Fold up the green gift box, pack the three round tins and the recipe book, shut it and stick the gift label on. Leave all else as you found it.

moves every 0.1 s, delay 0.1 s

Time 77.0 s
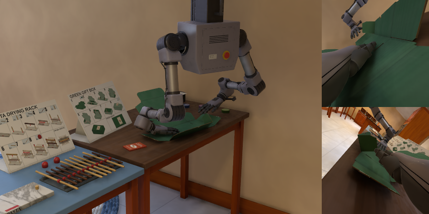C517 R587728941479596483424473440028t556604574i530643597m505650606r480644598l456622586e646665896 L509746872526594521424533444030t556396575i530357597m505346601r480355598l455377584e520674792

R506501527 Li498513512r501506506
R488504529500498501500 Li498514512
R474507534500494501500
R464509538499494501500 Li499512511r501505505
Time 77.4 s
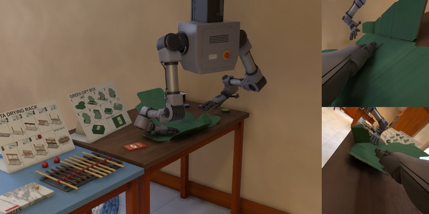C517 R591728954479597486419474447028t556604574i530643597m505650606r480644598l456622586e645663904 L509745872526594521424533444029t556396575i530357598m505347602r480356599l455377584e520674792

R459510537499495501500 Lr501505504
R457512532500496501500 Lr501505504
R456514525 Lr501505504
R457513509 Lr501504503
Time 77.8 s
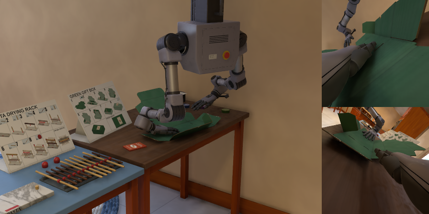C517 R575732969477596483424471442028t556604574i530643597m505650606r480644598l456622586e617662922 L509745872525594521424533444029t556396575i530357597m505347602r480356599l455377584e520674792

R464510489 Li499511511r501503501
R478509475500498499500 Lr500502500
R495506472500496499500 Lr500501499
R510503472500493500500 Lr501503501
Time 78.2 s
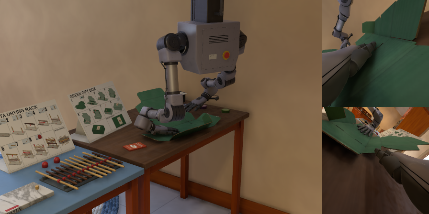C517 R561736968478596483424472441028t556604574i530643597m505650606r480644598l456622586e604661923 L509746872525594521424533444030t556396575i530356597m505346601r480355597l455377584e520674792

R522502467500490500500i500499501 Lm500525521r500500499
R525503464500490500500 Lm500526521r500499498
R520504463499493501500 Lr501502503
R512505462499496501500i500501499 Lm500527522
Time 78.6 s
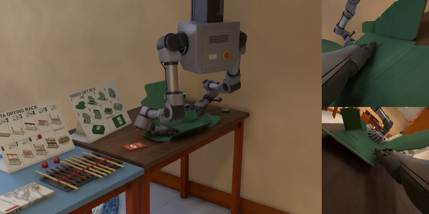C517 R568737955481596481432473432027t556604574i530642598m505650606r480644598l456622586e612668912 L509746872526594520424533444031t556396575i530356596m505345600r480355595l455377584e520674792

R507506461498497501500 Lr500501503
R500507462 Lr500501503
R494507462498500501500m500504495 Lm500528523
R488506463499502502500m500504494 Li498513512r500501502
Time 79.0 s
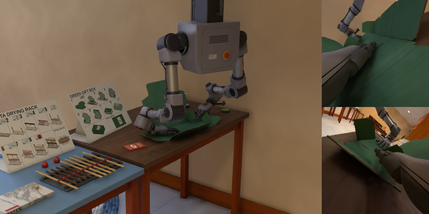C517 R571739940481596479435471430028t556604574i530643597m505650607r480644598l456622586e619672900 L509746872526594520424533443031t556396575i530356596m505345600r480354596l455377584e520674792

R483506464499503502500 Lr500502503
R478506464499503501500r500501499 Lm500529523r500503503
R472507464499503500500m500500499 Li498514513r500502503
R475505470500503499500
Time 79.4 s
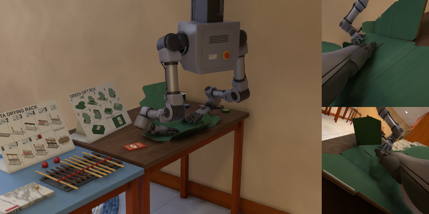C517 R565741926478595478433469432028t556604574i530643597m505651605r480644598l456622586e619676887 L509746872526594520424533443030t556396575i530356596m505345601r480354596l455377584e520674792

R485503481501502499500 Lr500503503
R501499492502501497500m500505494 Lr501505505
R515495501505500495500
R524493505506500493500 Lr501503503
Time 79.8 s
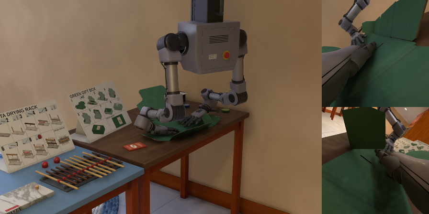C517 R558742918479596480431471434027t556604574i530643597m505649608r480645597l456622585e615677878 L509746872526594520424533443030t556396575i530357596m505346601r480355597l455377584e520674792

R525492506506500493500
R520495504505500494500m500500499
R511500502l500500499
R503508499 Li498514513r501503504
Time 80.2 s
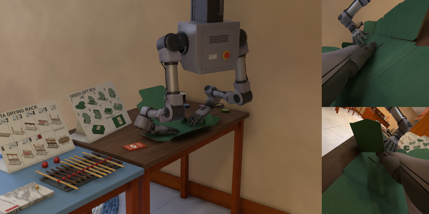C517 R568739921488599489429483432028t556604574i530643597m505650606r480645597l456622586e622676876 L509746872526594521424533444030t556396575i530357596m505346601r480355597l455377584e520674792

R501514499m500504495l500500499
R500515498m500503495
Rm500497503l500500501 Lr501504504
Ri500499501m500499500
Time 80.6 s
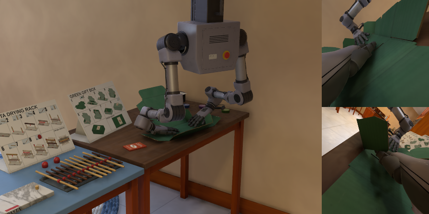C517 R569742922487598488429482432031t556604574i530643596m505655600r480645597l456622585e622676877 L509746872526594521424533444030t556396575i530357597m505346601r480355597l455377584e520674792

Rm500496503
Ri500499502m500496503r500499502
Rm500496503r500498502 Li498514514
R500508497m500495503r500498502
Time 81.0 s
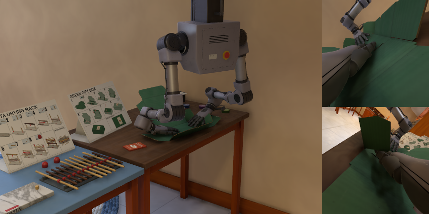C517 R569743922486598487429481432031t556604574i530644596m505656599r480646596l456622586e622676878 L509746872526594521424533444030t556396575i530357597m505346601r480355597l455377584e520674792

R500513496r500499500
R500515496i500498503m500497501r500498502 Li498513513r501504505
Ri499496505m500495504 Li498514513
R500510496i499494507r501495507
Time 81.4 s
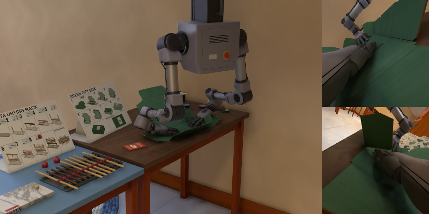C517 R569744922485598486429479432034t556604574i531647592m505658594r479648593l456622586e622676879 L509746872526594521424533444030t556396575i530357597m505346601r480355597l455377584e520674792

Ri499493508m500494508r501494508l500500499 Li498515513
Ri499492509m500493509r501493509 Li498514513
R500508496i499493508m500493510r501494508 L498509492i498513512
Ri499491510m500492511r501493509 L498500492m500527522
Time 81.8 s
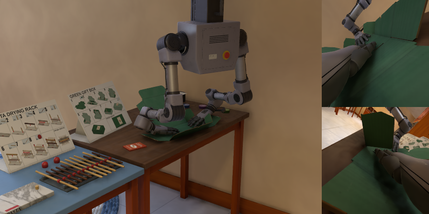C517 R569745922484598486430478432034t556604574i531647591m505658594r479649593l456622585e622676879 L509746872526594521424533444029t556396575i530357597m505346601r480355598l455377584e520674792

Ri499491511m500492511l500500501 L497492491
Ri499490512m500489513r501492509 L497487490494499507500
L496485484495494505500m500524516r500498497
L495484476497487503500i500503502m500518512r500497496
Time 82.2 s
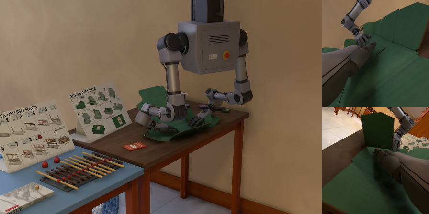C517 R569744922483598485430478432034t556604574i531646593m505658596r480648594l456622585e622676879 L509741870523596518424529442019t556396575i529367607m505356612r480359602l455377584e522673790

Ri499490511m500489513r501491509 L493484467498482501500i501491492m500512507r500497496
Ri499489511m500488513r501490510 L491485462500480500500i501489489m500503502r500498498
Ri499489512m500488513r501490510 L486486461501483500500i501489490m500491494
Ri499489511m500489512 L480488463501490500500i501494494m500481487
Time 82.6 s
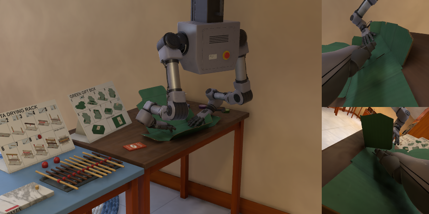C517 R568744922483597485430477432032t556604574i531645595m505656598r480646596l456622586e622676879 L507735859518596521439527426013t556396575i530362603m505373623r480356598l455377584e522665771

Ri499489511m500488513r501490510 L470490464m500481486
L460492465500499500500
Ri499489511m500490511r501490510 L456494471m500492492
Rm500489512r501490511 L459497483m500494493
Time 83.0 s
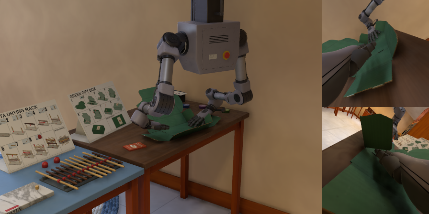C517 R568744921482597484430476433031t556604574i530644596m505655599r480645597l456622586e622676879 L495730845516596523446528421026t556396575i530357597m505353609r480355598l455377584e501650753

Ri499489511m500489512r501489511 L465499499500502500500
Rm500489513r501490510 L466501514500506500500
Rm500487514 L463502525500510500500
Ri498489511m500488513 L459504532500513500500
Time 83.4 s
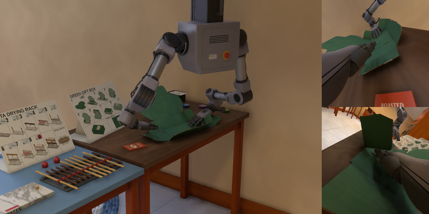C517 R568744921482597484430476432031t556604574i530644596m505655600r480645598l456622586e623676879 L479729843517596522443528423029t556396575i530357597m505347602r480355598l455377584e481644754

Rm500486514 L456504534500513500500
L455505535499511501500
Rr501491509 L462507535499507501500
Rm500487513 L474511539
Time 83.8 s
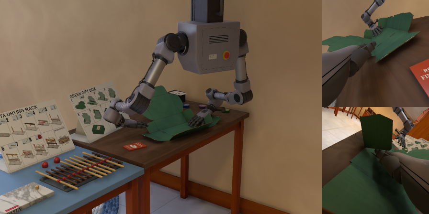C517 R568744921482597484430476432031t556604574i530643597m505655600r480644598l456622586e623676879 L462731857520596519430528434029t556396575i530357597m505347602r480355598l455377584e475658774

L490513540500501500500
Rm500486513 L510511534
Ri498489511 L522508519
L526505501499501501500
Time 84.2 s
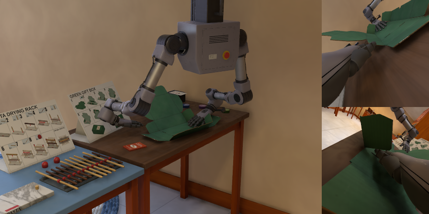C517 R568744921482597484431476432031t556604574i530643597m505655600r480644598l456622586e623676879 L457735873521596519428528436029t556396575i530357597m505347602r480355598l455377584e477667795

Rm500486514r501492509 L526502485499502501500
Rm500485514 L530501475500502500500
Rl500501499 L535502472501502499500
Rm500485515r501491509 L535503475
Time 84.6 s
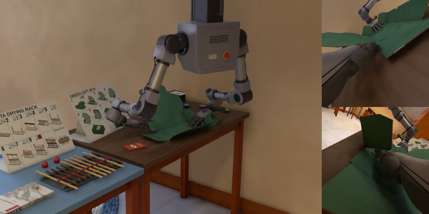C517 R568744921482597484430476432031t556604574i530643597m505655600r480645598l456622586e623676879 L468737870521596518427527438029t556396575i530357597m505347602r480355598l455377584e485669789

Rm500485515r501490510l500501498 L535504481
Rl500499500 L536505488
Rm500484515r501491509l500501499 L538505494501500498500
Rl500500501 L538505500
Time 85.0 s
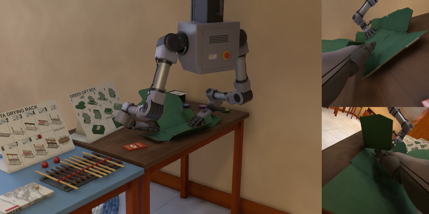C517 R568744921481597484430476433030t556604574i530643597m505654601r480644598l456622585e623676880 L482738862521596518426528438029t556396575i530357597m505348603r480355598l455377584e494668779

Rm500484516r501491508 L535505506501499499500
Rl500499501 L536506512501498499500
Rm500484515r501493507 L536506517501497499500r500499499
Rm500484515 L535506524500497500500l500500499
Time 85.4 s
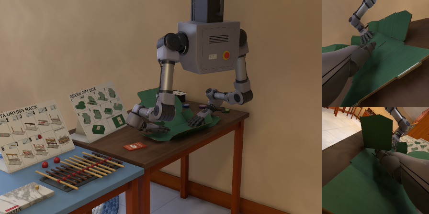C517 R568744921481597484430476432030t556604574i530643597m505654601r480644598l456622586e623676880 L498740864523595520428531438029t556396575i530357597m505347602r480356598l455377584e509671781

Rr501493507l500499500 L532505523500497500500l500501500
Rm500483515l500499500 L523503517
Rm500483516r501493507l500499500 L509498502499499501500
Rm500482516l499503496 L494491485498499502500l500499498
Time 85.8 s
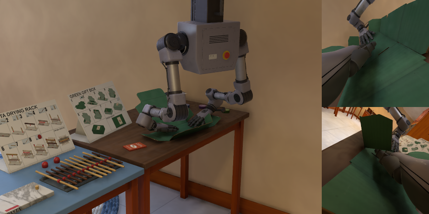C517 R568744921482597484430476432030t556604574i530643597m505654601r480644598l456619589e623676879 L511742873523595522431532435029t556396575i530357597m505347602r480355597l456379587e525673790

L483485471497500502500
Rr501493506 L478483465498500501500l500498497
L479484467499498501500l499497496
Rm500482517r501494506 L480485469500496500500l499497497
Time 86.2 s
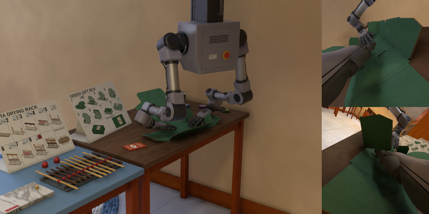C517 R568744921482597484430476432030t556604574i530643597m505654601r480644598l456619589e623676880 L506737864520596519431528434029t556396575i530357597m505347602r480355597l456380588e520670779

Ri499490510 L481487470500496500500
L478488468500496500500
Rm500481517 L478491463500497500500l500499498
Rm500480518r501493508 L478494455l500500499
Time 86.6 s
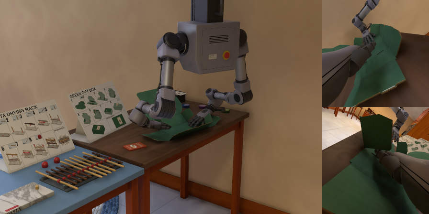C517 R568744921482597484430476432030t556604574i530643597m505655601r480644598l456620589e623676880 L497731852519596520434527430029t556396575i530357597m505347602r480355597l456378585e505659762

L482496450l500501500
Rr501494507 L491498452500499500500
Rm500480518 L506501456500497500500
Ri499490509 L520504455500494500500l500499500
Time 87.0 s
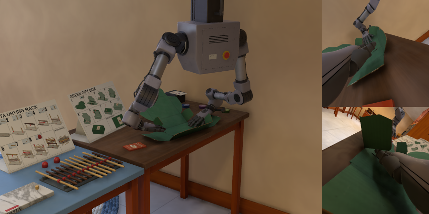C517 R568744921482597484430476432030t556604574i530643597m505654601r480644598l456620589e623676880 L490729833518596521436527429029t556396575i530357597m505347602r480355597l456379585e485639748

Rr501494506 L531506454500493500500
Rm500479518r501495505 L538507458500494500500
L543508466
L543508480
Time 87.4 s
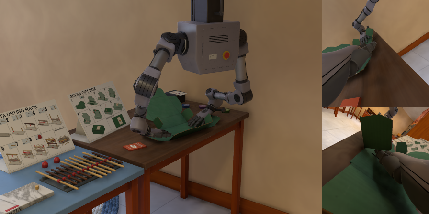C517 R568744921481597484430475432030t556604574i530643597m505654601r480644598l456620589e623676880 L501731816516596522442528423029t556396575i530357597m505347602r480355597l456377585e488627740

Rm500479518 L538507497
L531506513
L516506523500501500500
Ri499490510m500479519 L498505528501503501500
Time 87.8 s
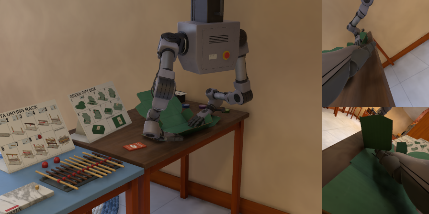C517 R568744921481597484430475433030t556604574i530642597m505654601r480644598l456620588e623676880 L517734813516596523442528423029t556396575i530357597m505347602r480355597l456378585e510631738

Rm500478519 L483504530502505502500l500500499
Rr501495505 L475504532502505503500
Ri499490510 L474505535503504504500l500501500
L479505535503501504500
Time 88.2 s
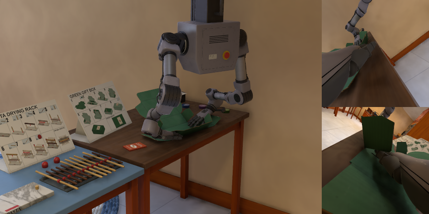C517 R568744921481597484430476433030t556604574i530643597m505654601r480644598l456620588e623676880 L513736825515596524437528427029t556396575i530357597m505347602r480356598l456378585e513642744

Rr501496504 L487506535504497503500l500500501
Ri499491509m500477520 L493506535504495503500r500499499
L496506537504497503500
Rr501496505 L499506537503502502500
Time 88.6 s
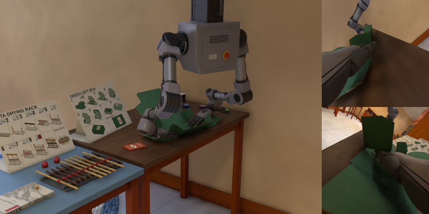C517 R568744921482597484430476432030t556604574i530643597m505654601r480644598l456620588e623676880 L506739840510595529437529428029t556396575i530357597m505348603r480355598l456378585e516652753

L503506538503507502500l500500499
Rm500476520 L507505536502510501500
Rr501496504 L509503528502509501500l500500499
L505501514501505500500
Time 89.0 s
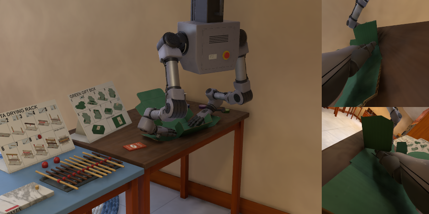C517 R568744921482597484430476432030t556604574i530643597m505654601r480644598l456620588e623676880 L507741856510594533431530434029t556396575i530357598m505347602r480355597l456378585e522663768

L502500503500502500500
Rm500475520
Li500499498
Rm500475520
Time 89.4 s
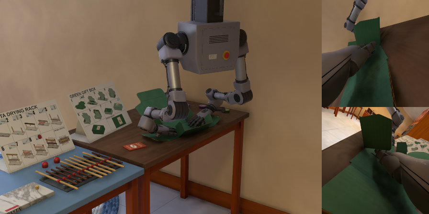C517 R568744921482597484430476432030t556604574i530643597m505654601r480644598l456620588e623676880 L508741860511594533428531438029t556396575i530357598m505347602r480355597l456378585e524666773

hold
Rm500475521r501497503 L500500497
Li500500499
Ri499492508
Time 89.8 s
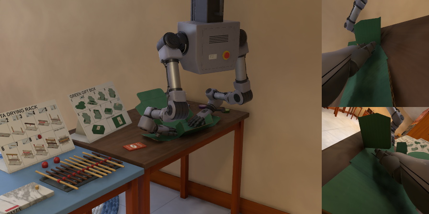C517 R568744921481597484430475432030t556604574i530643597m505654601r480644598l456620588e623676880 L508741860511594533428531438029t556396575i530357597m505347602r480355597l456378585e523666772

Rr501497504 Li500500501
Li500499499
L502501501i500499500
Rl500499501 L511501513501503501500i500499499
